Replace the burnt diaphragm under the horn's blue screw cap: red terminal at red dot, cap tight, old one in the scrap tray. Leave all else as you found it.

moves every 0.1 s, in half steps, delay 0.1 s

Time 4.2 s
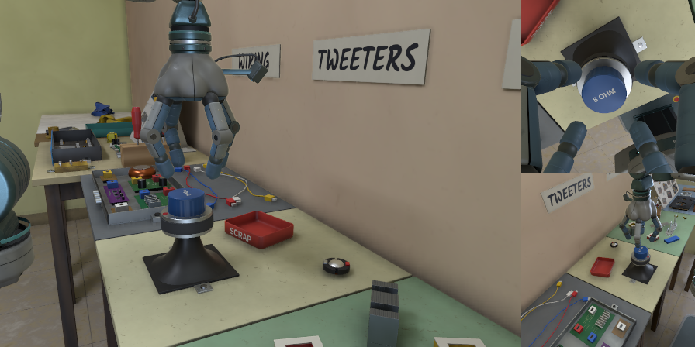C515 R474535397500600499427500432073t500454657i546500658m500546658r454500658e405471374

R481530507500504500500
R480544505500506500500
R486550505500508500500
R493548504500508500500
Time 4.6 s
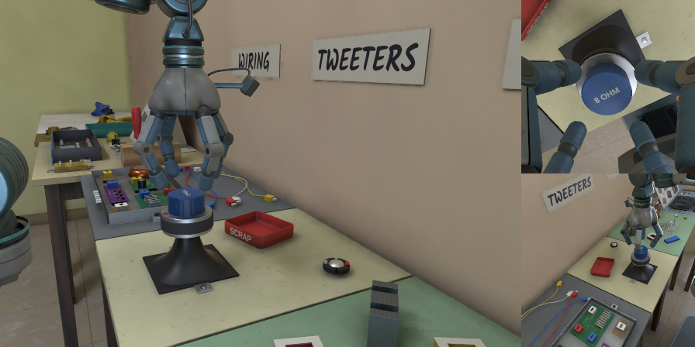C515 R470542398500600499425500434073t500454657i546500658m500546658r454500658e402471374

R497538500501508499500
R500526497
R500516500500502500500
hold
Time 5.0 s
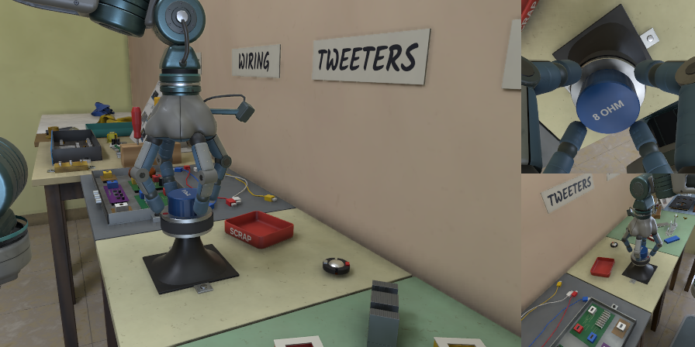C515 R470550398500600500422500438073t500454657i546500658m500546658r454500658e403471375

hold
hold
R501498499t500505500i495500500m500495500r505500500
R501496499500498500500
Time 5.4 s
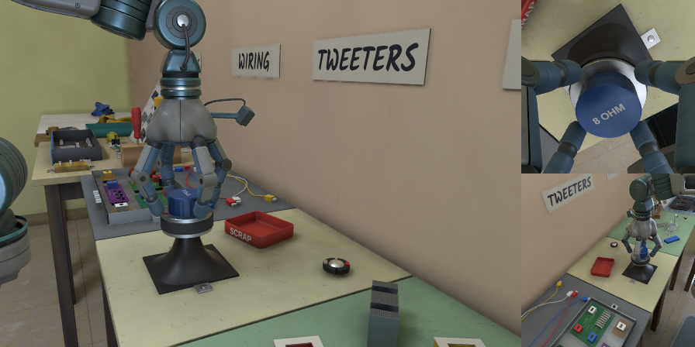C515 R470550398500600500421500438072t500454657i546500658m500546658r454500658e403471375

Rt500505500i494500500m500494500r506500500
R500498500500498500500t500505500i495500500m500494500r505500500
Rt500505500i495500500m500494500r505500500
R500500500500498500500t500505500i495500500m500495500r505500500
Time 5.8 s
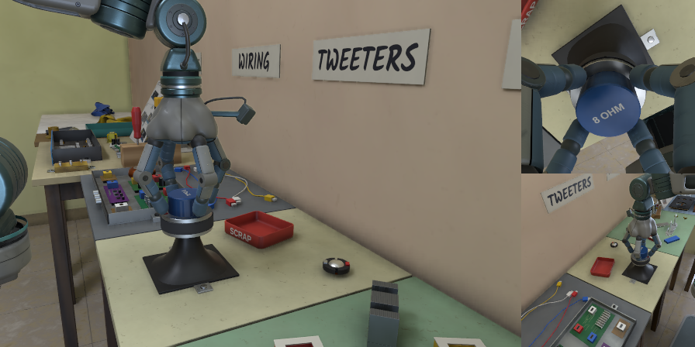C515 R470550398500600500422500437058t500461657i539500658m500538658r461500658e403471375

R500500500500492500500t500505500i495500500m500495500r505500500
R500500500500484500500t500500499i499500500m500499500r505500500
R500500500500460500500t500505498i492500497m500492497r508500497
R500500500500432500500t500516494i476500490m500476490r523500490
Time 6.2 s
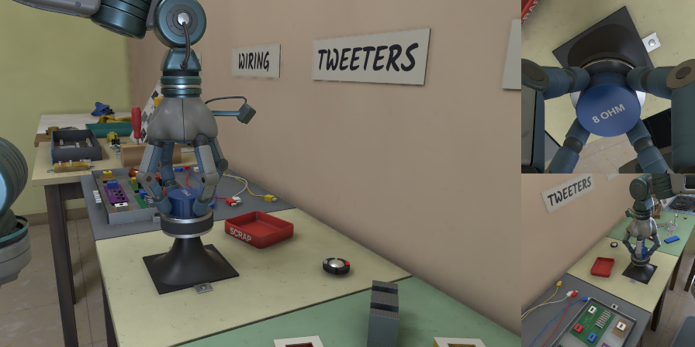C515 R470550398500600500433500426055t500463657i538500658m500537658r464500658e403471374

R500500500500406500500t500526489i461500480m500462480r537500481
R500500500500390500500t500528488i458500477m500458477r540500478
R500498500500384500500
R500498500500384500500
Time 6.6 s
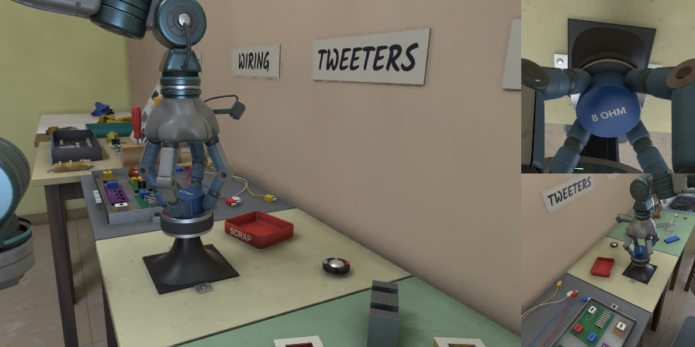C515 R470550398500600500501500400050t500465656i536500657m500535657r466500657e404471370

R501498501500384500500t500526488
R501498501500384500500
R501498501500384500500
R501498501500386500500
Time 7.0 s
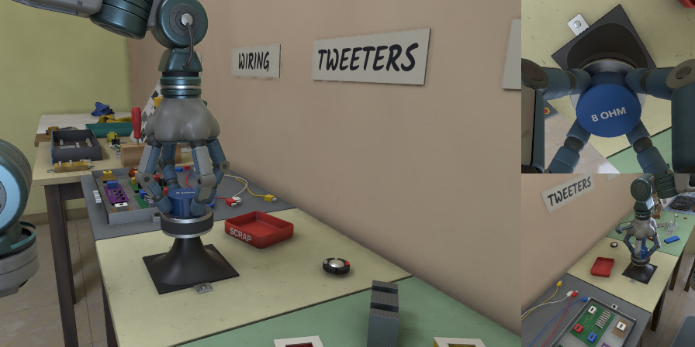C515 R470550398500600500577500436050t500465656i536500657m500535657r466500657e406471365

R501498501500386500500
R500498503500386500500
R499498501500386500500
R499498501500384500500
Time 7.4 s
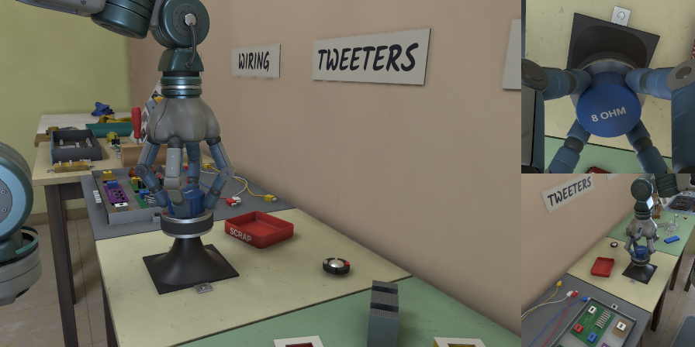C515 R470550398500600500599500515050t500465656i536500657m500535657r466500657e409471360

R499498501499384501500
R499498501497386500500
R499498501500386500500
R499498501500386500500
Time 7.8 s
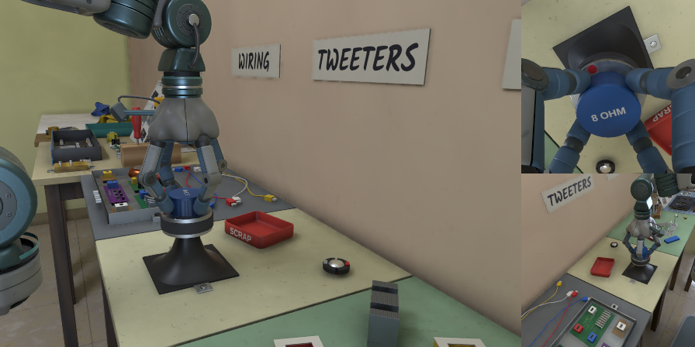C515 R470550398500600500554500584050t500465656i535500657m500535657r466500657e413471356

R499498501500386500500
R499498501500386500500
R497498500499386499500
R497498500499386499500
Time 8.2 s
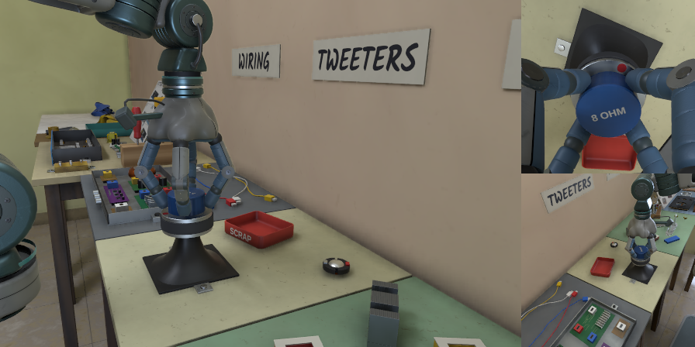C515 R470550398500600500472500596050t500465656i535500657m500535657r466500657e416471352

R497498500500384500500
R499498499500384500500
R499498499500386500500
R499498499499386499500
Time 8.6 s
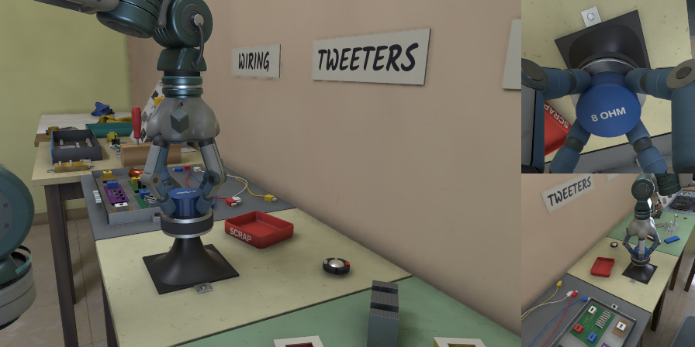C515 R470550398500600500409500542050t500465656i536500657m500535657r466500657e419471349

R499498499500386500500
R499496499500388500500
R500496500501400499500
R500494500501416499500
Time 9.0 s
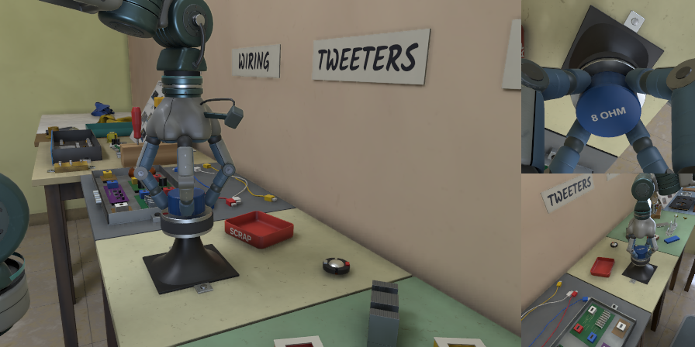C515 R470550398500600500407500463050t500465656i536500657m500535657r466500657e421471346

R500494500501438499500
R500494500500458500500
R500494500500480500500e507500490
hold
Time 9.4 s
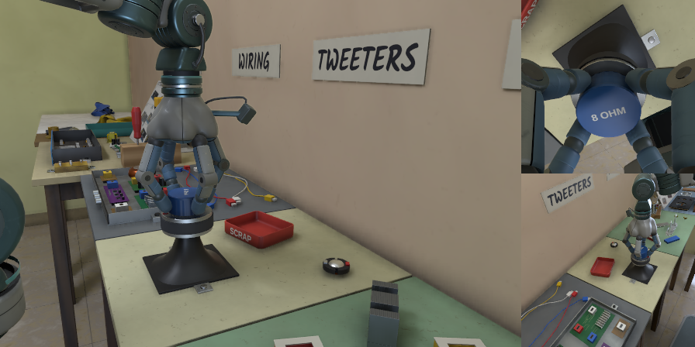C515 R470550398500600499425499434050t500465656i536500657m500535657r466500657e423471345

R500494500501500499500
hold
hold
Rt500520493i468500485m501468485r531500485
R500496500t500507498i488500496m500488496r511500496
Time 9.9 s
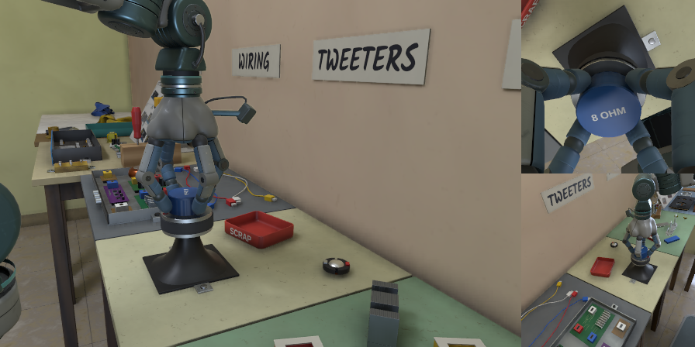C515 R470550398500600500425500434051t500465656i536500657m500535657r466500657e423471345

R500498500500502500500t500499500i501500500m500501500r499500500
R500498500500508500500t500497500i503500500m500503500r497500500
R500500500500534500500t500495500i505500500m500505500r495500500
R500500500500564500500t500494500i506500500m500507500r493500500
R500500500500590500500r493500500
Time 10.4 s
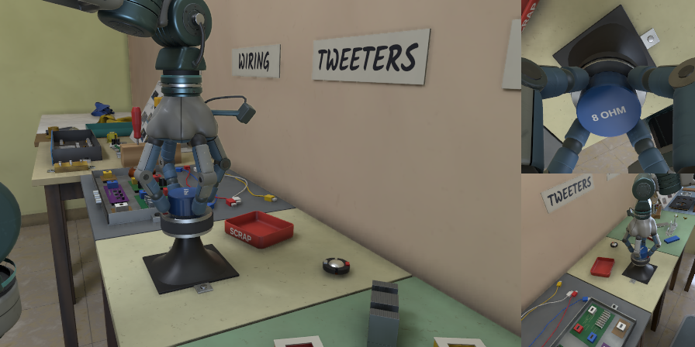C515 R470549398500600500414500449059t500461657i540500657m500539657r462500657e423471345

R499500499500606500500i502500500m500503500r496500500
R499500499501610501500t500499501
R500500500501612501500
R501500499500612500500
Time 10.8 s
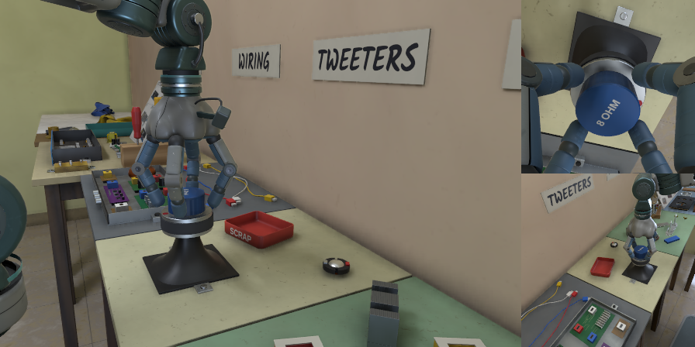C515 R470549398500600500403500523068t500457657i543500657m500543658r456500657e421471347

R500500500500612500500
R500500500500612500500
R500500500500612500500
R500500500500612500500
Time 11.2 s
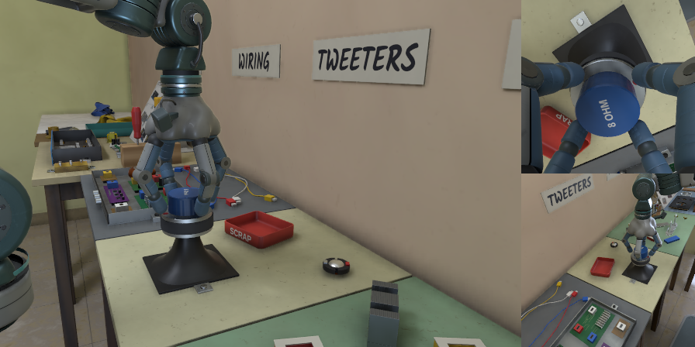C515 R470549398500600500452500588068t500457658i543500657m500543658r456500657e418471349

R500500500500612500500
R500500500501612501500
R500500500501612501500
R500500500500612500500
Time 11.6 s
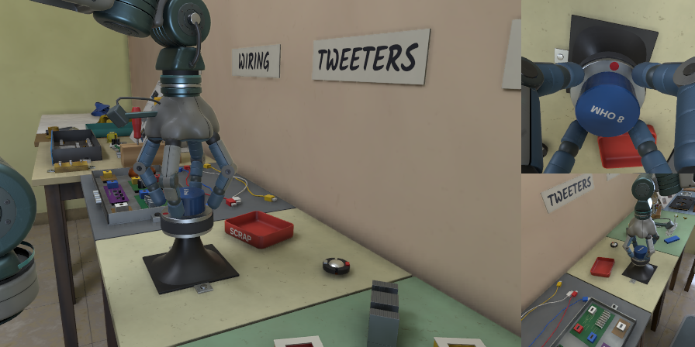C515 R470549398500600500533500594068t500457658i543500657m500543658r456500657e415471352

R500500500500612500500
R500500500501612501500
R500500500501610501500
R500500500500610500500
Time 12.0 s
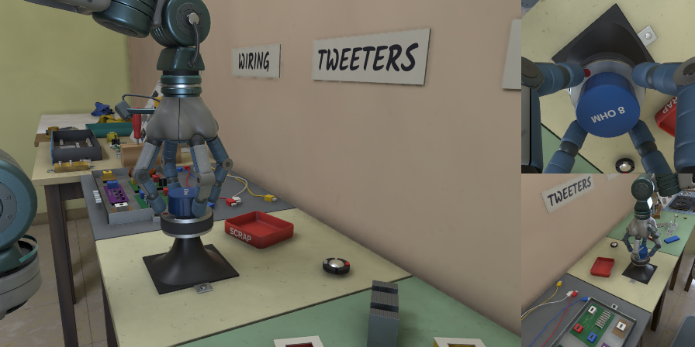C515 R470550398500600500592500538068t500457658i543500657m500543658r456500657e412471356

R500500500500612500500
R500500500500612500500
R500500500500612500500
R499500501500612500500
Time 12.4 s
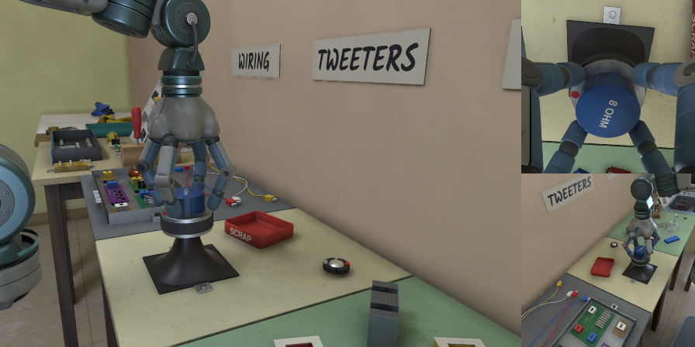C515 R470550398500600500591500458068t500457658i543500657m500543658r456500657e409471361

R500500500500612500500
R500498500500612500500
R500498500500612500500
R500500500500612500500
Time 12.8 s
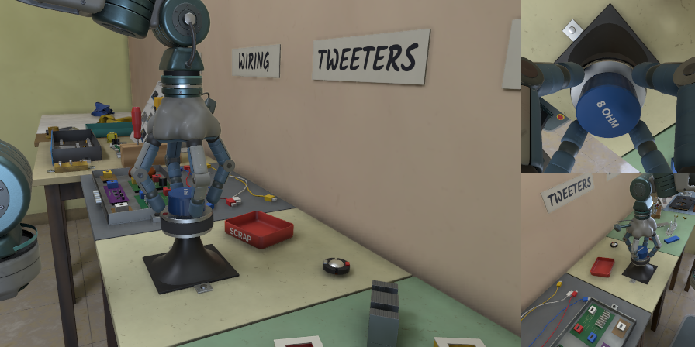C515 R470549398500600500529500404068t500457658i543500657m500543658r456500657e406471367

R500500500501612499500
R500500500501612499500
R499500499500608500500
R500500500500598500500
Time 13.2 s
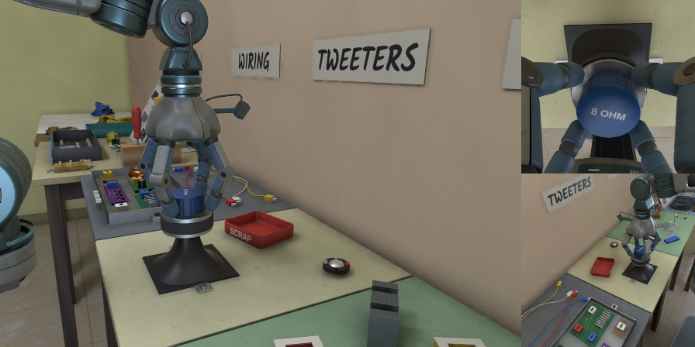C515 R470549398500600501448501414068t500457658i543500657m500543658r456500657e404471371

R500500500500584500500
R500500500500560500500
R500500500500538500500e491500531
R500500500500520500500
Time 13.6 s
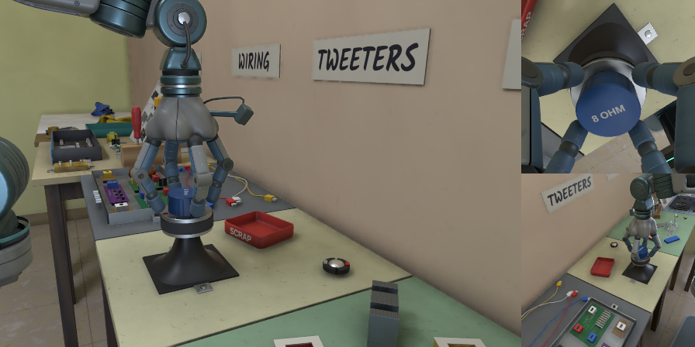C515 R470550398500600500411500454068t500457658i543500657m500543658r456500657e402471376

hold
hold
hold
hold
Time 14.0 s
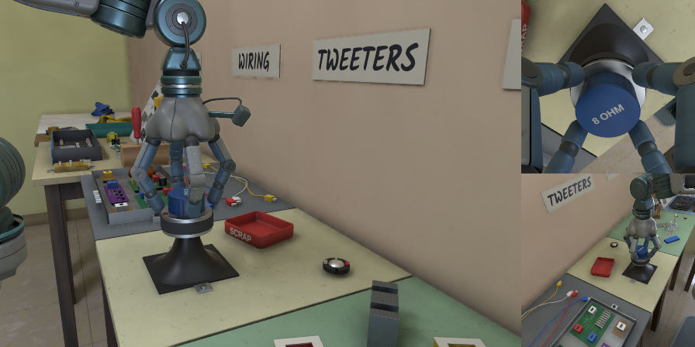C515 R470550398500600500409500459068t500457658i543500657m500543658r456500657e402471377

hold
Rt500506500i495500500m500495500r505500500
R500498500500498500500
Rt500506500i495500500m500495500
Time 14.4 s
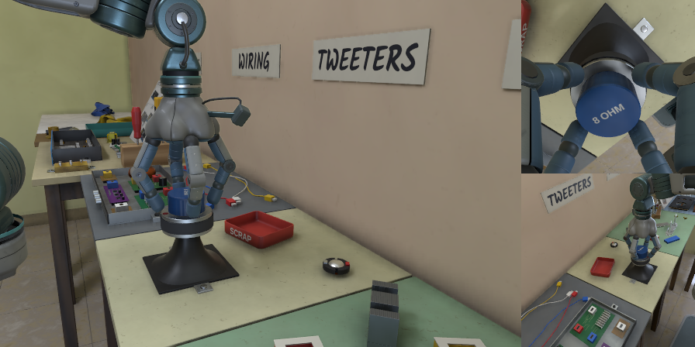C515 R470550398500600500409500459063t500459658i541500657m500542657r458500657e402471377

R500500500500498500500t500506500i495500500m500495500r505500500
R500500500500492500500t500506500i495500500m500495500r505500500
R500500500500484500500t500500499i499500500m500495500
R500500500500458500500m500500499r501500500
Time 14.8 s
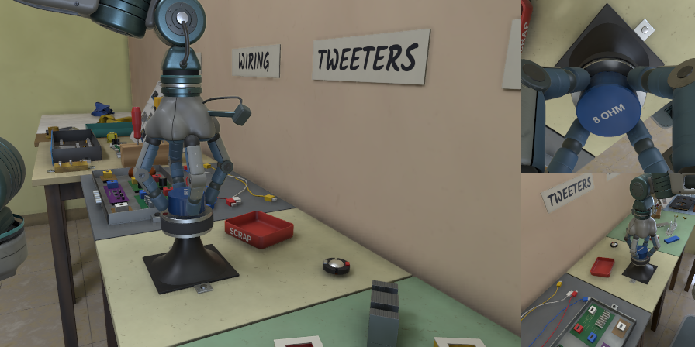C515 R470549398500600500411500455054t500464658i537500658m500537658r463500657e402471377

R500500500499430501500t500512496i484500495m500484495r515500495
R500500500500406500500t500524491i468500486m500470486r530500487
R500500500500390500500t500531486i458500477m500458478r540500478
R500500500500384500500
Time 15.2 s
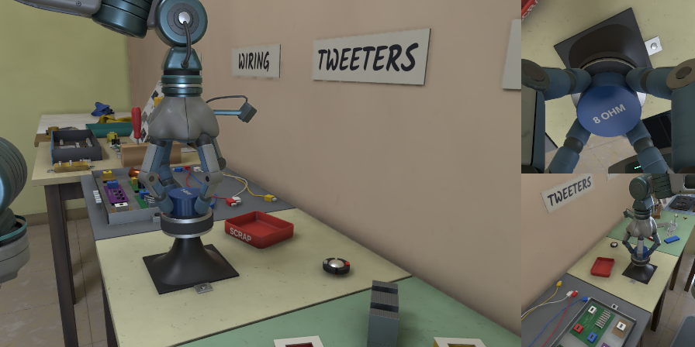C515 R470549398500600500449500414051t500465657i536500657m500535657r466500657e403471374

R500500500500382500500
R500500500500382500500t500528487
R500500500500382500500
R500500500500384500500
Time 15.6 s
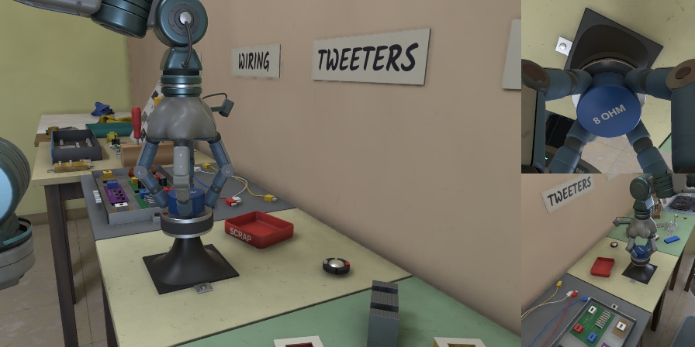C515 R470550398500600500533500406050t500466657i535500657m500535657r466500657e405471370

R500500500500384500500
R500500500500382500500
R500500500500382500500
R501500501500382500500
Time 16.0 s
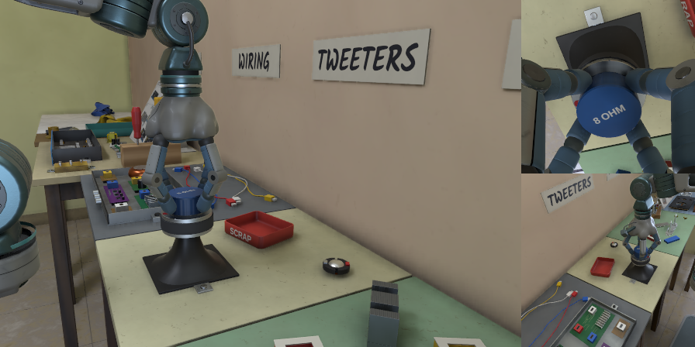C515 R470549398500600500594500465050t500466657i535500657m500535657r466500657e407471365

R501500501500382500500
R501500501500382500500
R500500503500384500500
R500500503500384500500
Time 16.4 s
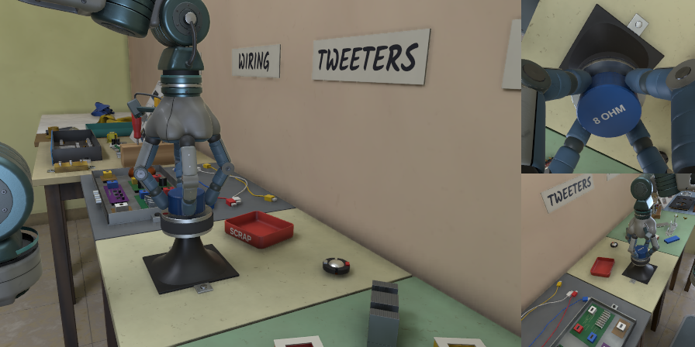C515 R470549398500600500587500549050t500466657i535500657m500535657r466500657e410471360

R499500501500382500500
R499500501500382500500
R499500501500382500500
R499500501500382500500
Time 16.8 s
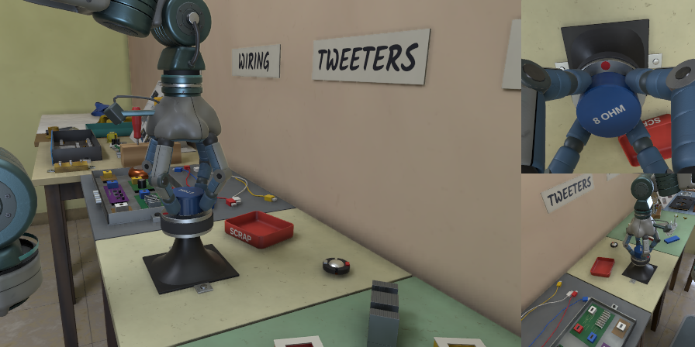C515 R470549398500600500518500598050t500466657i535500657m500535657r466500657e414471355

R499500501500382500500
R499500501500382500500
R499498501500384500500
R499498501500384500500
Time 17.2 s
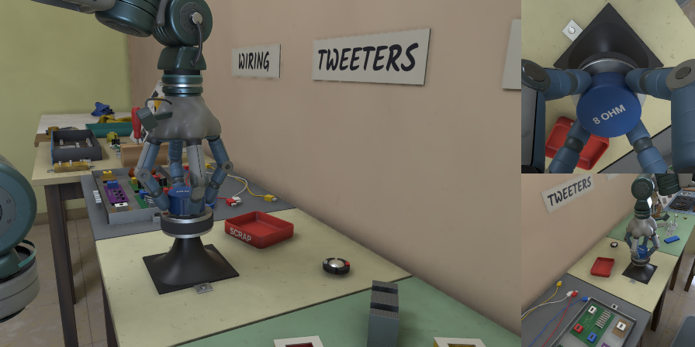C515 R470549398500600500436500577050t500466657i535500657m500535657r466500657e417471351

R497500500500382500500
R497498500501382499500
R497498500500384500500
R499496499499396499500
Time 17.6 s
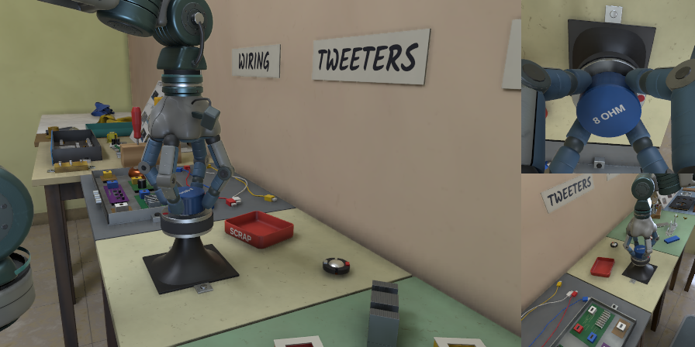C515 R470549398500600500400500501050t500466657i535500657m500535657r466500657e420471348

R499496499500412500500
R499496499500436500500
R499494499500460500500
R499494499500480500500
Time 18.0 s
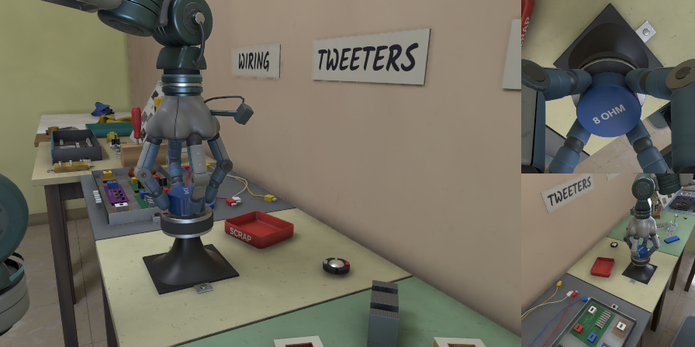C515 R470549398500600500416500446050t500466657i535500657m500535657r466500657e421471346

hold
hold
R499496499t500521492i468500485m501468485r531500485
R499496499501504499500t500507498i489500496m500489496r511500496
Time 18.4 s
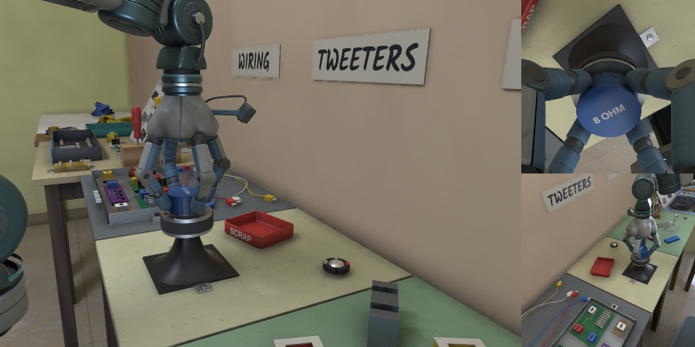C515 R470549398500600500420500441050t500466657i535500657m500535657r466500657e421471346

R499498499t500499500i501500500m500501500r499500500
R500500500500510500500t500497500i503500500m500503500r497500500
R500500500499536501500t500496500i505500500m500505500r495500500
R500500500500568500500t500493500i506500500m500507500r493500500
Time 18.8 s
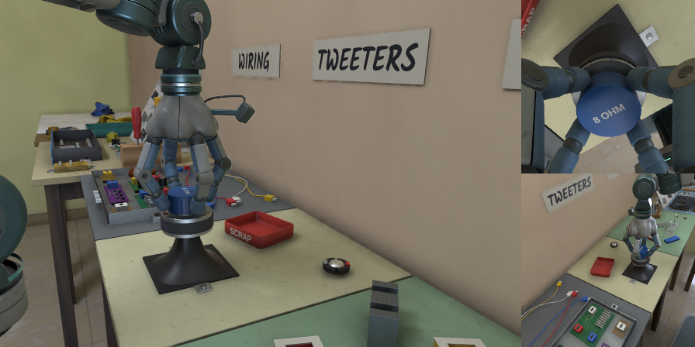C515 R470549398500600500413500451057t500462657i539500657m500538657r463500657e421471347

R500500500500596500500
R500500500500612500500t500496500i503500500m500503500
R500500500500616500500t500499500i501500500e484500518
R500500500500616500500
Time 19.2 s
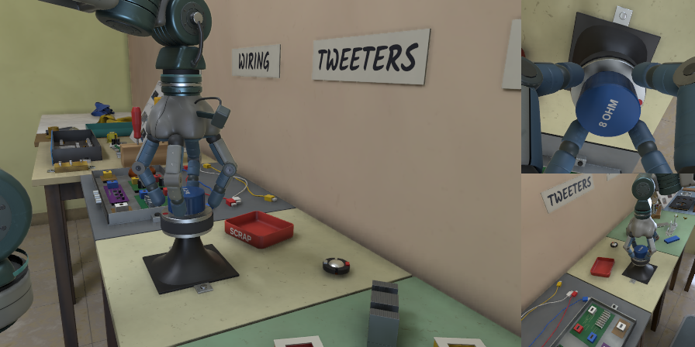C515 R470549398500600500403500526068t500456657i543500657m500543657r457500657e418471349

R500500500500618500500
R501500499500618500500
R500498500500618500500
R499500501501616501500
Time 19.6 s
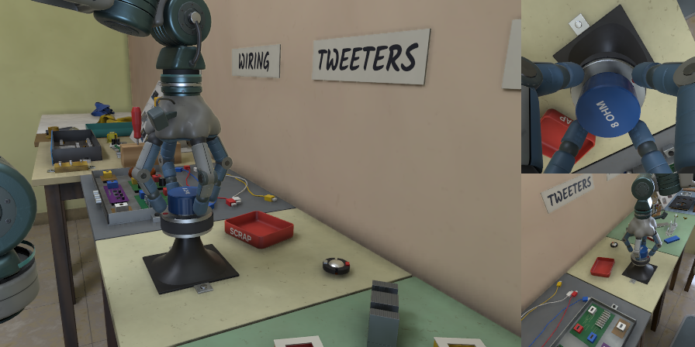C515 R470549398500600500458500591068t500456657i543500657m500543657r457500657e415471352

R500500500501616501500
R501500499500618500500
R500500500500618500500
R499500501500616500500
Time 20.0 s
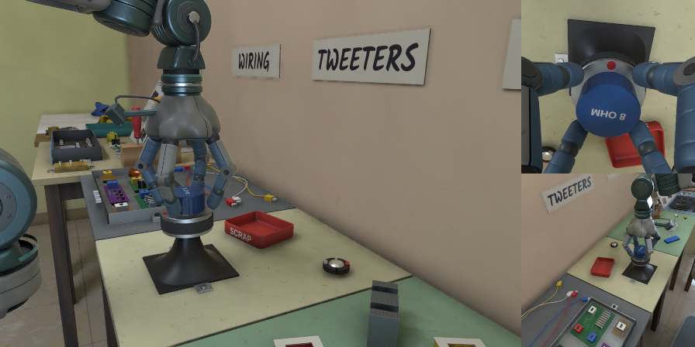C515 R470549398500600500543500590068t500456657i543500657m500543657r457500657e412471357

R500500500500616500500
R500500500500618500500
R500500500500618500500
R500498500500618500500
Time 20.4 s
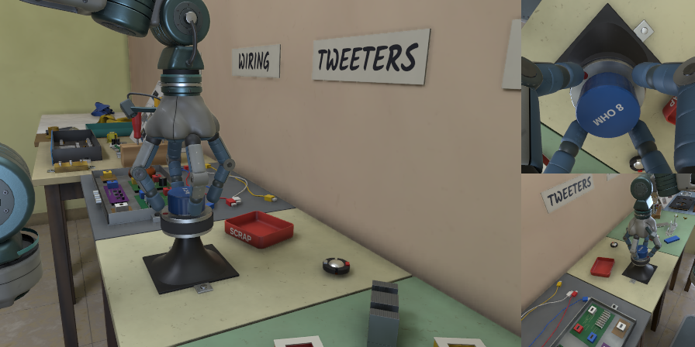C515 R470549398500600500597500525068t500456657i543500657m500543657r457500657e409471362

R500498500500616500500
R500500500500616500500
R500500500501618499500
R500500500501618499500
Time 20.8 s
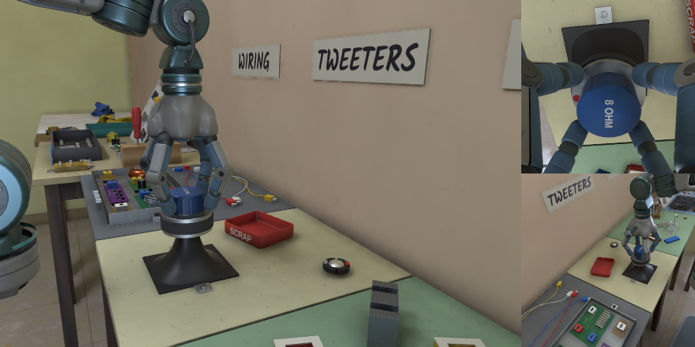C515 R470549398500600500581500441068t500456657i543500657m500543657r457500657e406471367

R500500500500616500500
R500500500500616500500
R500500500500618500500
R500500500500618500500
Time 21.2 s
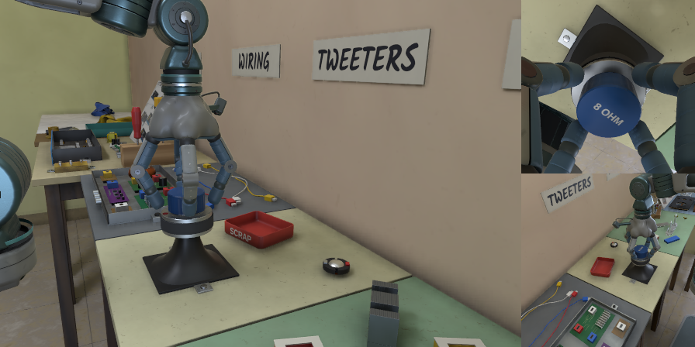C515 R470549398500600500507500400068t500456657i543500657m500543657r457500657e404471372

R500500500500616500500
R500500500501614499500
R500498500501604499500
R500500500500588500500
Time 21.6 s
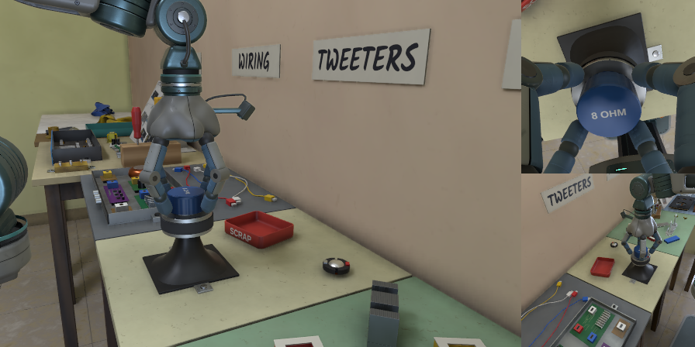C515 R470549398500600501431501428068t500456657i543500657m500543657r457500657e402471376

R500500500499564501500
R500500500500542500500
R500500500500520500500
hold
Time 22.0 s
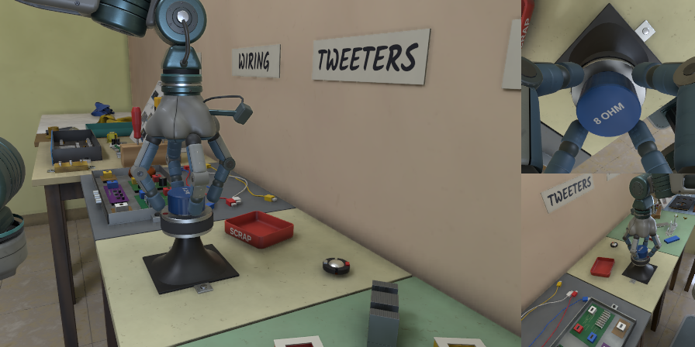C515 R470549398500600500410500456068t500456657i543500657m500543657r457500657e402471377

R500500500
hold
Rt500505500i495500500m500495500r504500500
hold
Ri495500500r504500500
